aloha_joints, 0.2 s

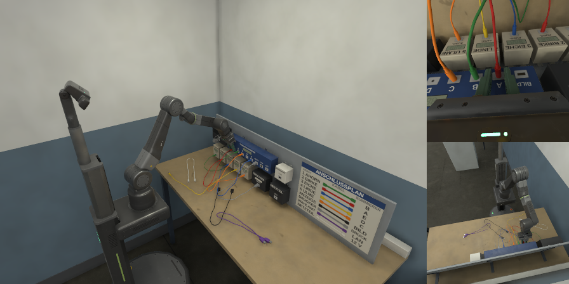R joints -7 44 70 -5 42 12, 733 6 219, 41 -1 -91, 3 100 0, 22. Torso joints 545. Base. Camera -243 -1195 1053, 50 74 -45, 82 -57 -3
[-0.124, 0.769, 1.217, -0.086, 0.732, 0.202, 0.20, 0.545, 0.000, 0.000, 0.000]

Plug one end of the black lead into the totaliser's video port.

[-0.126, 0.750, 1.224, -0.086, 0.745, 0.203, 0.20, 0.545, 0.000, 0.000, 0.000]
